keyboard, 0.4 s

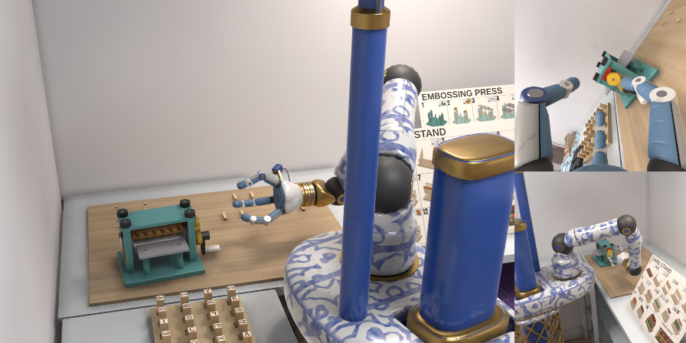R -44 788 1503, -95 -4 -29, -2 100 -6, 69, tips 0 -43 146, 37 21 147, -37 21 147. Base. Camera 935, 0 43 91, 100 1 0

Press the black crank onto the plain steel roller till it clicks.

esc
